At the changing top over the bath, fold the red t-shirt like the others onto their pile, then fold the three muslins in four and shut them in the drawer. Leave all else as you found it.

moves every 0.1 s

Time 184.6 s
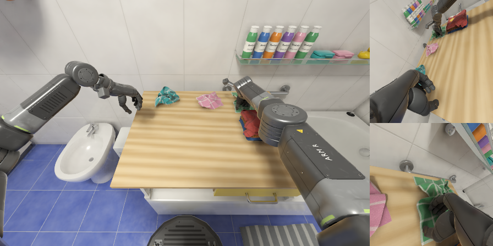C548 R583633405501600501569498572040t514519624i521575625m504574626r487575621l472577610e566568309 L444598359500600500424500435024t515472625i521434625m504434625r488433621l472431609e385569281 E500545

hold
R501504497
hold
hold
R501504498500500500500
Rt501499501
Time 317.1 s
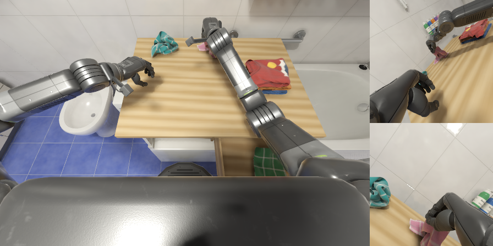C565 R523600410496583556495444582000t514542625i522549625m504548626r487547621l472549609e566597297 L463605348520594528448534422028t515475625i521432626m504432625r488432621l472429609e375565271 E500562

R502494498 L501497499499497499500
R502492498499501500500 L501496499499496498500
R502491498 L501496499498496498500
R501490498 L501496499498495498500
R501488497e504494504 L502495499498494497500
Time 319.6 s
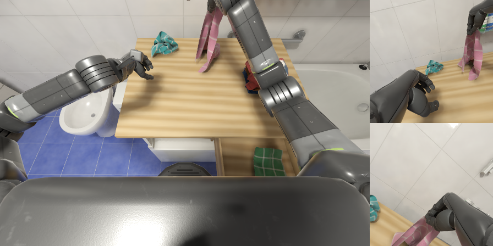C565 R525567401500587549501451587000t514542625i522549625m504548626r487547621l472549609e571580307 L467595348543586528521520404028t515475625i521432626m504432625r488432621l473429609e381573277 E500562

R500483493499502501500 L504496500499492493500
R499484493499502501500e503486506 L504496500500492493500
R499485494499502500500e507483506 L504497499500493493500
R501490496e506487504 L504498499500496495500
L502498499500498498500
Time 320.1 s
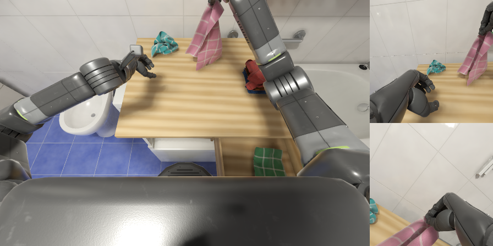C565 R524560399502588548503452588000t514542625i522549625m504548626r487547621l472549609e572573310 L469594349549581532533517407028t515475625i521432626m504432625r488432621l473429609e383577278 E500562

R501499498
hold
hold
hold
hold
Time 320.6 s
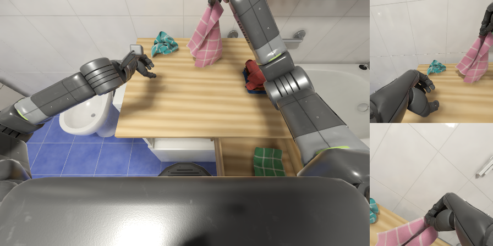C565 R524560399502588548503452588000t514542625i522549625m504548626r487547621l472549609e572573310 L469593349548581532534517407028t515475625i521432626m504432625r488432621l473429609e384577278 E500562

L502499499
hold
hold
hold
hold
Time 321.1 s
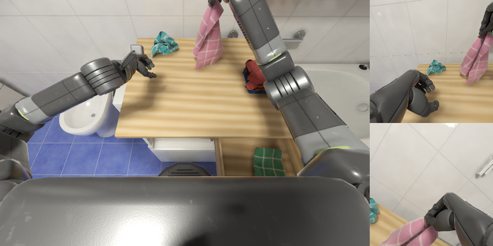C565 R524560399502588548503452588000t514542625i522549625m504548626r487547621l472549609e572573310 L469594349548581532534517407028t515475625i521432626m504432625r488432621l473429609e384577278 E500562

R500493497500501500500 L502498499500497497500
R499487494499502500500 L503497499500494494500
R498483492499502500500 L504497499500493493500
R498484492499502500500 L505498499499492493500
R498485492499502500500 L505498499499492493500
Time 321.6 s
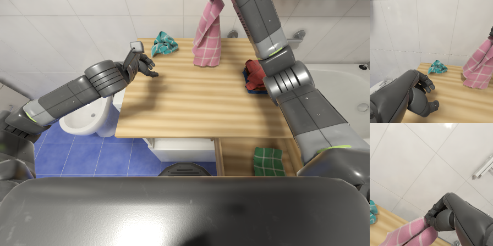C565 R523555396503588547506453588000t514542625i522549625m504548626r487547621l472549609e570570311 L471593349553576537545512412028t515475625i521432626m504432625r488432621l473429609e386580279 E500562

R498485492499502500500 L505498500500492493500
R498485491499502500500 L504498499502493493500e505507501
R498485491499503500500 L504499499503493493500e505508500
R498484491499503500500 L504499498504493493500
R498485492499502500500 L504498499505493493500
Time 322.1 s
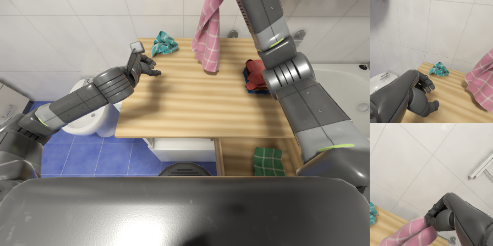C565 R522548392505589545510455589000t514542625i522549625m504548626r487547621l472549609e567566313 L472592349556569546556509418028t515475625i521432626m504432625r488432621l473429609e389585279 E500562

R498485491499502500500 L504499499505493493500
R498486491499502500500e500485503 L505499499504492493500
R498486491499503501500e505480503 L505499498504492494500
R499486491499503501500e506479503 L505499498504493494500
R498487490498503500500e505479503 L505499499504493493500
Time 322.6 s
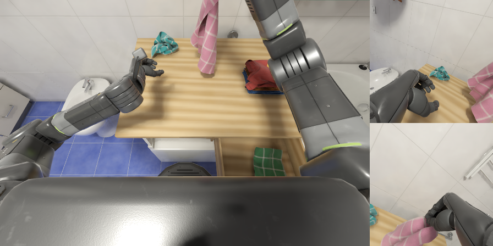C565 R521541388506590543514457589000t514542625i522549625m504548626r487547621l472549609e568558315 L474592350557557559568507427028t515475625i521432626m504432625r488432621l473429609e394591278 E500562

R497486490499503500500e503477503 L505499499504493493500
R497486490499503500500e502480502 L504499499505493494500
R498487490499503500500e500484501 L504500499504493494500
R498489490499503500500e499486501 L504501499504494494500
R497489491499503501500e498485501 L504499499503494495500
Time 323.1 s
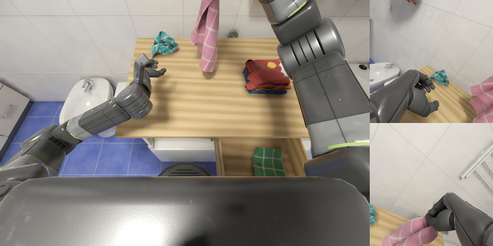C565 R519535383509591541519458589000t514542625i522549625m504548626r487547621l472549609e568548316 L476591350555546570577504436028t515475625i521432626m504432625r488432621l473429609e399598277 E500562

R497491492e498487501 L504500498503495495500
R498492493499502500500e500488500 L504499499503496496500
R499493493e500488500 L503500499502496497500
R499493494500502500500e502490499 L502499499502497497500
R499494495e503490499 L502499499502497497500
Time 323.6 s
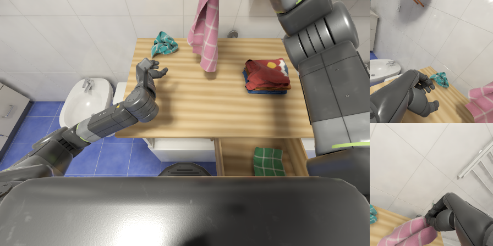C565 R518532381510591540522459589000t514542625i522549625m504548626r487547621l472549609e568542316 L477591350553540575581501442028t515475625i521432626m504432625r488432621l473429609e404601277 E500562

R499496496e503491499
R500497497e504492499 L502499499501499499500
Re503494499
hold
hold
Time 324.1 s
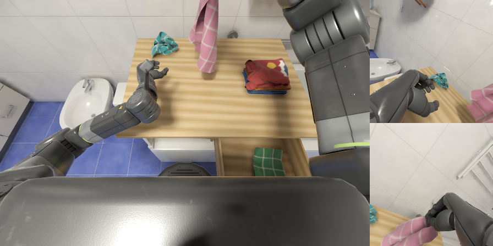C565 R517531380510591540522459588000t514542625i522549625m504548626r487547621l472549609e570539315 L478592351552538576582500443028t515475625i521432626m504432625r488432621l473429609e405602276 E500562

hold
R500498499500501500500
hold
hold
R501499498
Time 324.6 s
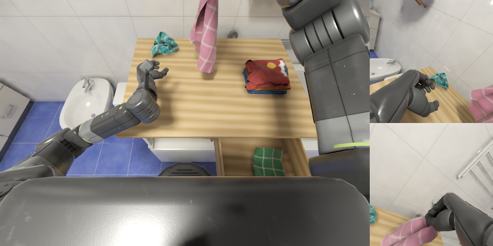C565 R517531380510591540523459588000t514542625i522549625m504548626r487547621l472549609e569539315 L478592350552538576582500443028t515475625i521432626m504432625r488432621l473429609e405602276 E500562

hold
E500496
R501499499 E500480
E500460
E500450
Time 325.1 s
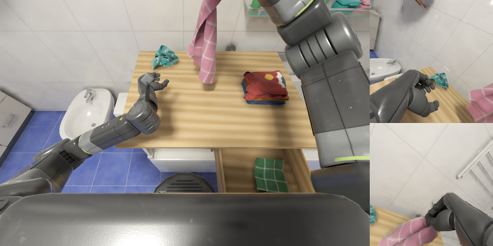C560 R517533378510591540523459588000t514542625i522549625m504548626r487547621l472549609e570541314 L478593349552538576582500443028t515475625i521432626m504432625r488432621l473429609e405604274 E500557

E500458
hold
hold
hold
hold
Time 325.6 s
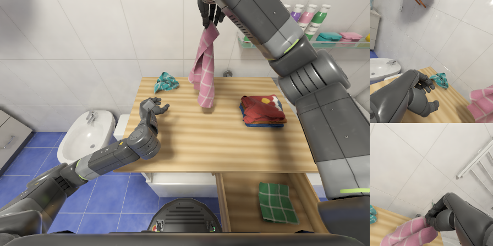C553 R517535376510591540523459588000t514542625i522549625m504548626r487547621l472549609e570543311 L478596347552538576582500443028t515475625i521432626m504432625r488432621l473429609e405606272 E500550

hold
hold
hold
hold
hold
hold
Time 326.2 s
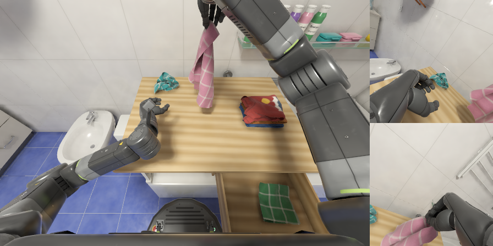C553 R517535376510591540523459588000t514542625i522549625m504548626r487547621l472549609e570543311 L478596347552538576582500443028t515475625i521432626m504432625r488432621l473429609e405607272 E500550

hold
hold
hold
hold
hold
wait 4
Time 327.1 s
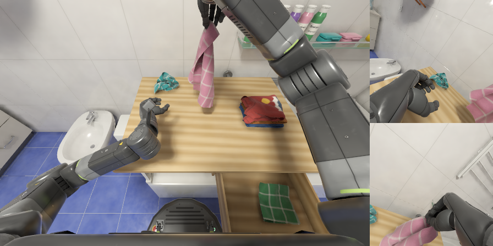C553 R517535376510591540523459588000t514542625i522549625m504548626r487547621l472549609e570543311 L478596347552538576582500443028t515475625i521432626m504432625r488432621l473429609e405607272 E500550

hold
hold
hold
hold
hold
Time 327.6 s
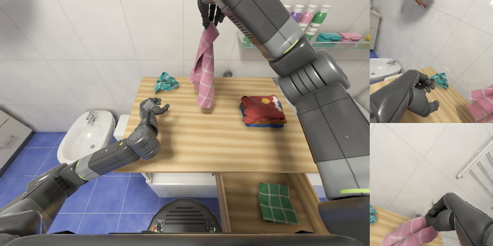C553 R517535376510591540523459588000t514542625i522549625m504548626r487547621l472549609e570543311 L478596347552538576582500443028t515475625i521432626m504432625r488432621l473429609e405607272 E500550

hold
hold
hold
hold
hold
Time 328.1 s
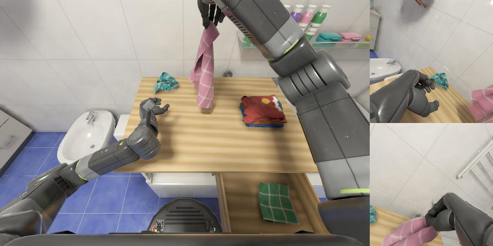C553 R517535376510591540523459588000t514542625i522549625m504548626r487547621l472549609e570543311 L478596347552538576582500443028t515475625i521432626m504432625r488432621l473429609e405607272 E500550

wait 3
R501499499500499500500
L501499500
R501498498500497500500 L501500500
R500498498500496500500 L502500500501501499500
R501499499500495500500 L502500501
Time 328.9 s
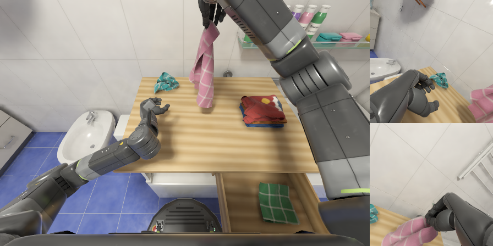C553 R517535376509591540520459589000t514542625i522549625m504548626r487547621l472549609e571544311 L478596347553537576582500443028t515475625i521432626m504432625r488432621l473429609e405607272 E500550

R501499499500494500500 L502500502501502499500
R501499499500492500500 L503500502501502499500
R501498498500491501500 L504501502501502499500
R501498498500490501500 L505501502501503499500
R501498498500490500500 L505501502501503499500
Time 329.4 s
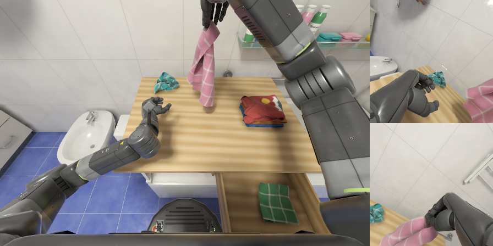C553 R517535376503591540507460591000t514542625i522549625m504548626r487547621l472549609e575546311 L480597348557535575580500440028t515475625i521432626m504432625r488432621l473429609e404607272 E500550

R501498499500489500500 L504501503502503499500
R501499499500489500500 L503501503502503499500
R501499499500489500500 L503501503502503499500
R501498498500489500500 L504501503501503499500
R501498498500489500500 L504501503501503499500
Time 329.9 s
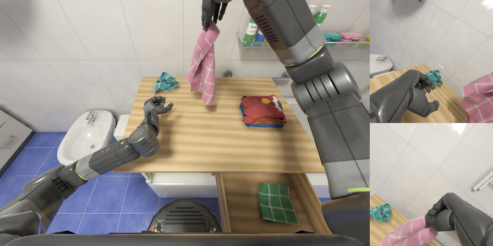C553 R517535376496592540489460591000t514542625i522549625m504548626r487547621l472549609e580548309 L482598350561532573577500436028t515475625i521432626m504432625r488432621l473429609e403606271 E500550

R501498498500489501500 L504500503501503499500
R500499499500489501500e510503497 L504500504502503498500
R501499499500490500500 L504500504502503498500
R501498499500490500500 L504501503502503499500
R500498498500489500500 L504500503501503499500e498496502
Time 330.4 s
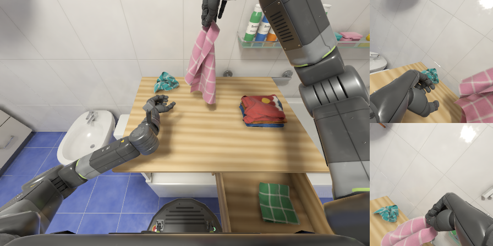C553 R517534376488592538473460587000t514542625i522549625m504548627r487547621l472549609e584550308 L484598352566528570573500432028t515475625i521432626m504432625r488432621l473429609e403606271 E500550

R500498499500489500500 L504501503501503499500e498496503
R501498499500489500500 L505500503501503499500
R501499499499489500500 L505500503501503499500
R500499498499489500500 L504499504501503499500
R500499499499489499500 L504500504501503499500
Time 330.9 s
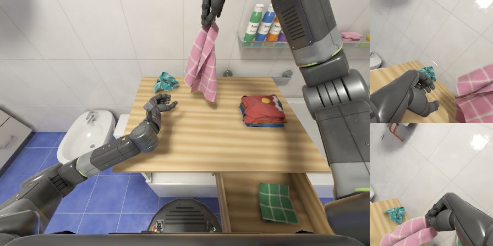C553 R517534375482592535458461582000t514542625i522549625m504548627r487547621l472549609e586551307 L486598354569526567570499428028t515475625i521432626m504432625r488432621l473429609e402605272 E500550

R500498499499490499500 L504500503501503499500
R500498499499490499500 L504500503501503499500
R500498498499489500500 L504500503501502499500
R500498499499489500500 L504500504501502499500
R500499499499489499500 L504499503501503499500
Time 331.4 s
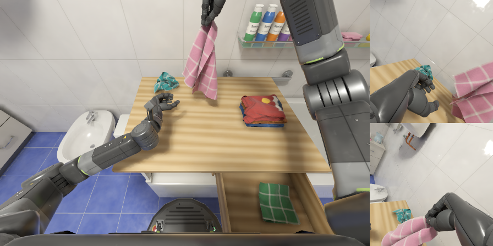C553 R517534375476593528441463572000t514542624i522549625m504548627r487547621l472549609e586551307 L488599357573524564566499425028t515475625i521432626m504432625r488432621l473429609e402605272 E500550

R500498499500489499500 L504499504501503499500
R500498499500489499500 L504500504501503499500
R500498499499490499500 L504500503
R500499499499491499500 L503500503501502500500
R500499498499492500500 L503499503501502500500
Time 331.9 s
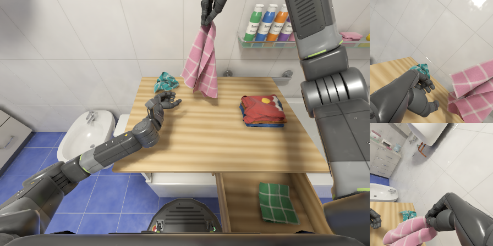C553 R516534375474594523429465561000t514542624i522549625m504549627r487547621l472549609e584550308 L490599359576522561563500422028t515475625i521432626m504432625r488432621l473429609e403605273 E500550

R500498498500493500500 L503499502500502499500
R500498498500494500500 L502499501500502499500
R500498499500495499500 L501499501
R500499499 L501499500
R500499499500499500500 L501499500
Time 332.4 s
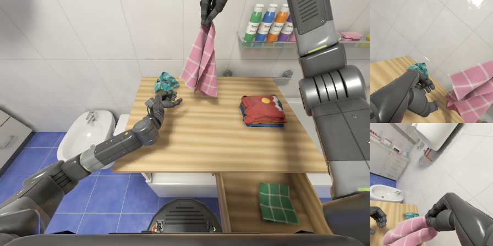C553 R516534375472594520423466553000t514542624i522549625m504549627r487547621l472549609e582549308 L491599360578521559560499420028t515475625i521432626m504432625r488432621l473429609e403604274 E500550

hold
hold
hold
hold
hold
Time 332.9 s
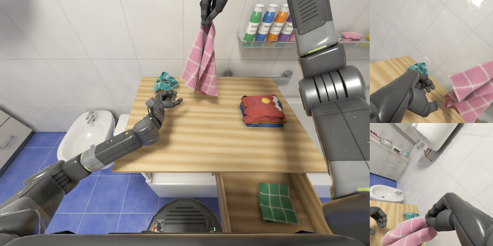C553 R516534375472594519423466553000t514542624i522549625m504549627r487547621l472549609e582549308 L492599360578521559560499420028t515475625i521432626m504432625r488432621l473429609e403604274 E500550

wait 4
R499498498
hold
R499499498
hold
hold
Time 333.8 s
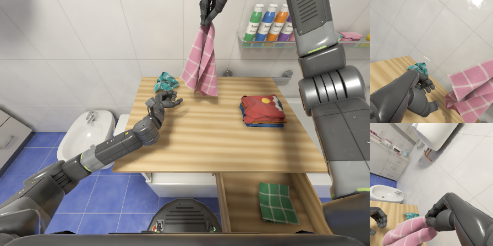C553 R516534375472594519423466553000t514542624i522549625m504549627r487547621l472549609e582549308 L492599360578521559560499420028t515475625i521432626m504432625r488432621l473429609e403605274 E500550

hold
hold
hold
hold
hold
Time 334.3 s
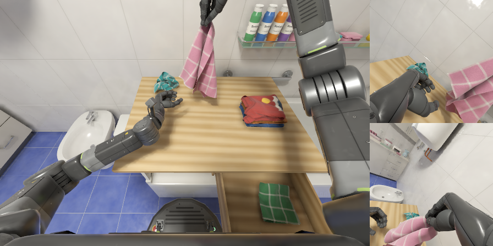C553 R516534375472594519423466553000t514542624i522549625m504549627r487547621l472549609e582549308 L492599360578521559560499420028t515475625i521432626m504432625r488432621l473429609e403604274 E500550

hold
hold
hold
hold
hold
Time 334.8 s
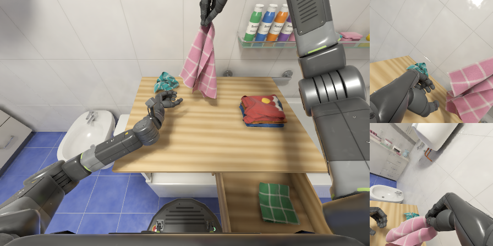C553 R516534375472594519423466553000t514542624i522549625m504549627r487547621l472549609e582549308 L492599360578521559560499420028t515475625i521432626m504432625r488432621l473429609e403604274 E500550

hold
hold
hold
hold
hold
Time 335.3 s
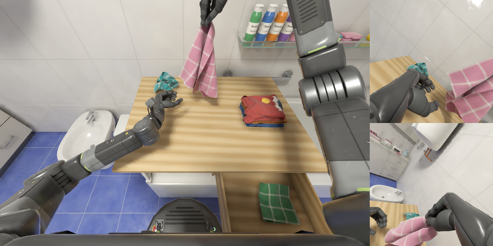C553 R516534375472594519423466553000t514542624i522549625m504549627r487547621l472549609e582549308 L492599360578521559560499420028t515475625i521432626m504432625r488432621l473429609e403604274 E500550

hold
hold
hold
hold
hold
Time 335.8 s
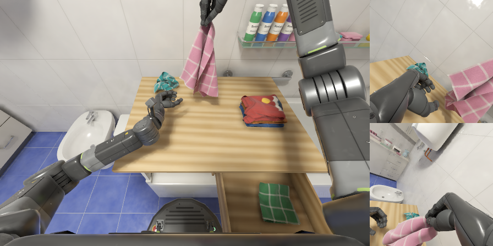C553 R516534375472594519423466553000t514542624i522549625m504549627r487547621l472549609e582549308 L492599360578521559560499420028t515475625i521432626m504432625r488432621l473429609e403604274 E500550

hold
hold
hold
hold
hold
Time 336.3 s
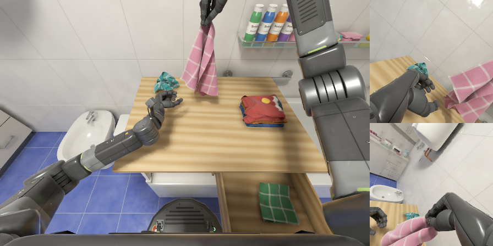C553 R516534375472594519423466553000t514542624i522549625m504549627r487547621l472549609e582549308 L492599360578521559560499420028t515475625i521432626m504432625r488432621l473429609e403604274 E500550

hold
hold
hold
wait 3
R500498499500499500500 L499499498500501500500
L498498498500502500500
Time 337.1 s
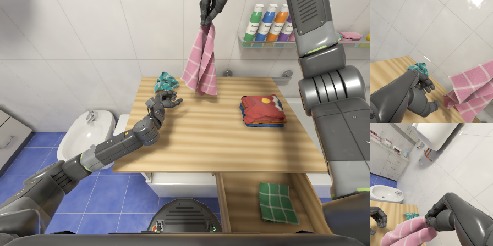C553 R516534375472594519422466553000t514542624i522549625m504549627r487547621l472549609e582549308 L491599360578521559560499420028t515475625i521432626m504432625r488432621l473429609e403604274 E500550

R500499498 L496498498500503501500
R500499498 L494497498500503501500
R501499498499499499500 L492496497500505501500e484487500
R501498498499498499500 L490495497500506502500
L487495497499508503500
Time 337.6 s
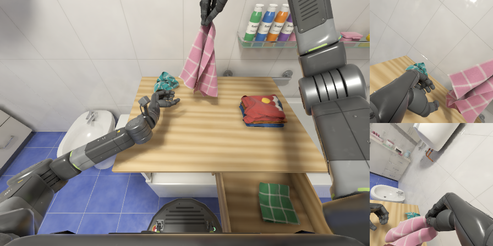C553 R516533374472594518421467552000t514542624i522549625m504549627r487547621l472549609e581548309 L488598359582523553554500416028t515475625i521432626m504432625r488432621l473429609e397599273 E500550

R501499498500498500500 L486494497499509503500
R502499497500497500500 L486493497499509503500
R502499497500497499500 L486492497499510503500
R502499497500497499500 L487493498499510503500
R501499496 L487493499499510503500
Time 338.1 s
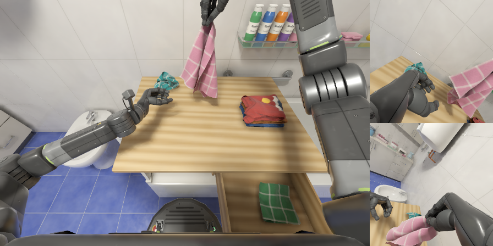C553 R517534374472595516419468548000t514542624i522549625m504549627r487547621l472549609e581548309 L482595357588528538540501408028t515475625i521432626m504432625r488432621l473429609e386588271 E500550

R501499496500498500500 L489493499499511503500
R502499496500497500500 L490492499499511503500
R503499497499497499500 L492492499499510503500
R502499496499497499500 L493492499499510503500
R502498496500497499500 L495492500499511503500
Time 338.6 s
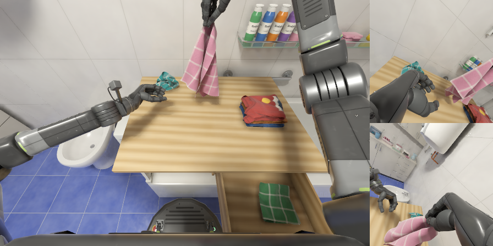C553 R517534372472595515416469545000t514542624i522549625m504549627r487547621l472549609e581548309 L477593357592533523524501403028t515475625i521432626m504432625r488432621l473429609e379573272 E500550

R502498496500497500500 L496492501499511504500
R502499496500497500500 L499492501499510503500
R502499495500497499500 L500492500500510503500
R503499495500497499500 L501493501500511503500
R503498495499497499500 L501492502500511502500
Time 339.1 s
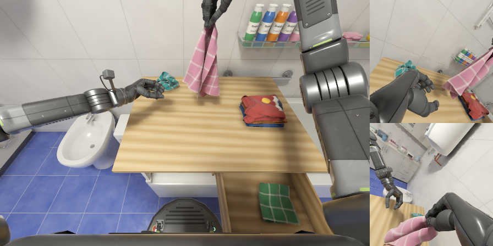C553 R518534370473595513413470540000t514542624i522549625m504549627r487547621l472549609e582547309 L476589357593538503503501400028t515475625i521432626m504432625r488432621l473429609e379552278 E500550

R503499496499497499500 L501492503500510502500
R502499495500497499500 L502493503500510502500
R502499494500496500500 L503493503501511503500
R503498494500496500500 L503492504501511502500e516478513
R503498495500497499500 L504492505500511502500
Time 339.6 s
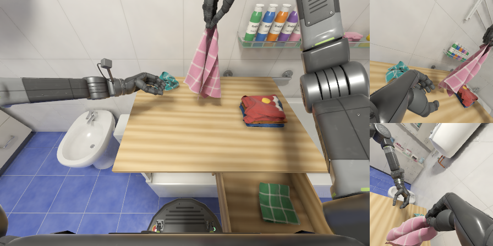C553 R519534368473596510411471535000t514542624i522549625m504549627r487547621l472549609e581547309 L476586359590541486485501401028t515475625i521432626m504432625r488432621l473429609e386535285 E500550

R503499494500497499500 L505493505500511502500
R503499493499496499500 L506492506501511502500
R503499493499496499500 L507492507501510502500e516497513
R502498493500497499500 L508491507500510502500
R502499493500497499500 L508492507500510502500
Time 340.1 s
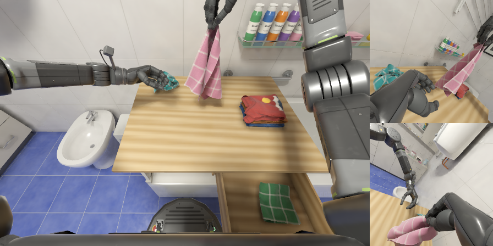C553 R520533366474596508409473530000t514542624i522549625m504549627r487547621l472549609e581546308 L478583361586543472468501405028t515475625i521432626m504432625r488432621l473429609e395530292 E500550

R503498493500497500500 L509491508501510502500
R503499494500497500500 L510493507501510502500
R502499494500497499500 L509493507500509501500e518507514
R502499495500497499500 L508494506500507501500e514507510
R501499495 L506495504500505501500e512506509
